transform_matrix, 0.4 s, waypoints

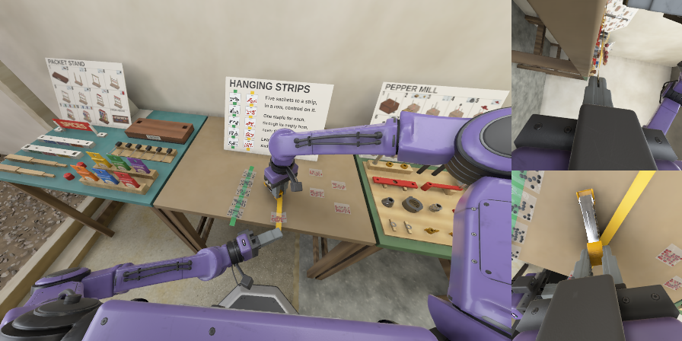R 459 -54 804, -5 -4 -100, 56 -83 0, 20. L 322 -49 773, 44 -90 0, 1 1 100, 2. Base. Camera 127 5 1306, 64 4 -76, 7 -100 0
right matrix: 0.824 0.564 -0.051 0.459 0.562 -0.826 -0.039 -0.054 -0.064 0.003 -0.998 0.804; gripper: 0.020
left matrix: 0.896 0.005 0.443 0.322 0.443 0.006 -0.896 -0.049 -0.007 1.000 0.003 0.773; gripper: 0.002
base: 0.000 0.000 0.000

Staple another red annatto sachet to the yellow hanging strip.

right matrix: 0.852 0.521 -0.054 0.463 0.520 -0.854 -0.031 -0.055 -0.062 -0.002 -0.998 0.804; gripper: 0.000
left matrix: 0.896 0.006 0.444 0.323 0.444 0.007 -0.896 -0.049 -0.009 1.000 0.004 0.763; gripper: 0.000
